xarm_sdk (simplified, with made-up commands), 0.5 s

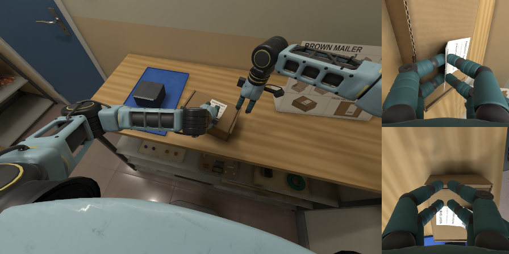R 534 -98 989, 2 0 -100, -97 24 -2, 5, tips 19 -10 131, 19 11 131, -19 10 131, -19 -10 131. L 492 23 954, 69 -16 -71, 69 -16 71, 0, tips 19 8 129, 19 -5 128, -19 -6 128, -19 6 128. Base. Head 14 57. Camera 122 16 1427, 52 13 -84, 24 -97 0
right.set_servo_cartesian([533.9, -97.6, 988.7, -178.7, 0.1, -104.2])
right.set_gripper_position(35)
right.move_thumb(18.7, -10.3, 131.0)
right.move_index(18.6, 10.6, 130.9)
right.move_middle(-18.6, 10.4, 131.2)
right.move_ring(-18.6, -10.4, 131.2)
left.set_servo_cartesian([491.9, 22.8, 953.8, 134.9, 0.2, 76.7])
left.set_gripper_position(0)
left.move_thumb(18.5, 8.4, 128.7)
left.move_index(18.6, -5.0, 127.8)
left.move_middle(-18.6, -6.4, 128.3)
left.move_ring(-18.6, 6.3, 128.5)
base.move(0.0, 0.0, 0.0)
head.move(13.7, 57.3)

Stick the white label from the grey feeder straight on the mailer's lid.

right.set_servo_cartesian([549.5, -56.0, 981.3, -178.6, 0.0, -104.2])
right.set_gripper_position(39)
right.move_thumb(18.7, -10.2, 131.1)
right.move_index(18.6, 11.2, 130.4)
right.move_middle(-18.6, 10.3, 131.2)
right.move_ring(-18.6, -10.2, 131.2)
left.set_servo_cartesian([491.2, 22.2, 954.2, 134.9, 0.2, 76.7])
left.move_thumb(18.5, 5.8, 127.7)
left.move_index(18.6, -1.8, 126.6)
left.move_middle(-18.6, -1.4, 125.9)
left.move_ring(-18.6, -0.2, 125.6)
base.move(0.1, -0.1, 0.0)
